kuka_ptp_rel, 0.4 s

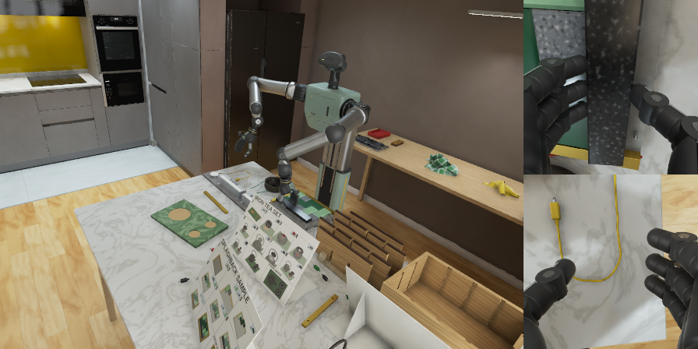R joints 99 65 -119 128 -62 -34 -123, 483 -317 155, 41 -9 -91, -1 -100 9, 61, tips 0 -41 145, 23 39 147, 0 38 147, -23 38 146. L joints 90 24 -124 82 -67 10 -34, 518 208 54, -18 10 -98, 98 -3 -18, 33, tips 0 25 144, 23 -27 147, 0 -26 146, -23 -26 146. Torso joints 893. Base. Camera 1652 1328 1080, -56 -68 -47, -79 60 7

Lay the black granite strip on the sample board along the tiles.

R: PTP_REL {A1 0.01, A2 -0.09, A3 0.01, A4 0.03, A5 -0.08, A6 -0.01, A7 0.14}
R: GRIP(61.5)
L: PTP_REL {A1 0.07, A2 0.38, A3 -0.07, A4 0.03, A5 0.02, A6 0.00, A7 -0.37}
L: GRIP(18.3)
SET_base({forward 0.0, left 0.2, turn_left 0.04})
